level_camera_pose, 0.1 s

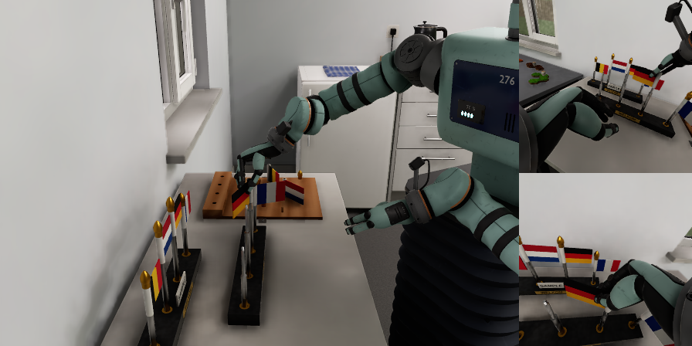R -37 402 883, -23 84 -49, -86 7 51, 0, tips 12 31 104, 20 40 105, 5 43 105. L 186 443 799, -53 57 62, 76 0 65, 13, tips 13 -27 104, 18 -52 106, 4 -52 105. Base. Camera 589, 0 38 92, 100 1 0
R491601471477584451414507551000t500500500i500500500m500500500 L547611450447557562576500565013t500500500i500500500m500500500 B500500500

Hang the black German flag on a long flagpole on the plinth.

R491605471477584451414507551000t503515494i499496499m500495497
